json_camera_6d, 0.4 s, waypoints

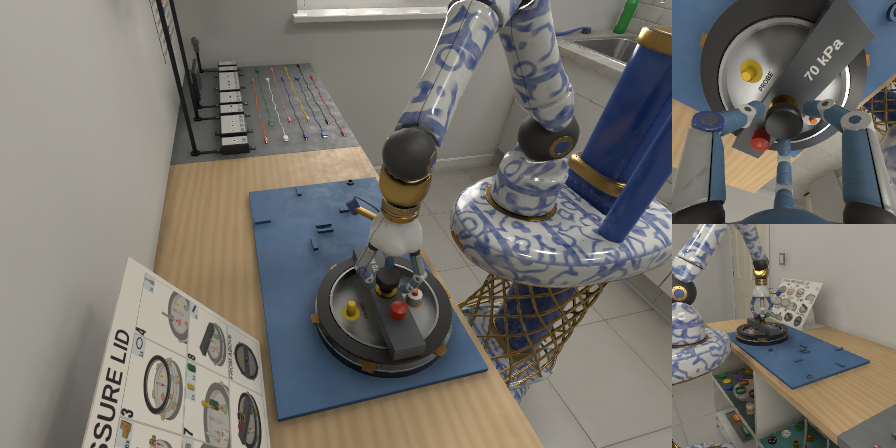R 96 96 687, -2 77 64, 94 -20 28, 51, tips 0 -34 147, 29 16 147, -29 17 147. Base. Camera 639, 3 -76 -64
{"arm": {"position": [0.096, 0.096, 0.687], "rotation": [-0.345, -0.609, 0.715, 0.938, -0.203, 0.280], "gripper": 0.051, "thumb": [0.000, -0.034, 0.147], "index": [0.029, 0.016, 0.147], "middle": [-0.029, 0.017, 0.147]}, "base": [0.000, 0.000, 0.000]}

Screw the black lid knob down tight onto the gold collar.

{"arm": {"position": [0.095, 0.096, 0.687], "rotation": [-0.347, -0.608, 0.714, 0.937, -0.203, 0.283], "gripper": 0.041, "thumb": [0.000, -0.028, 0.147], "index": [0.025, 0.014, 0.147], "middle": [-0.024, 0.014, 0.147]}, "base": [0.000, 0.000, 0.000]}
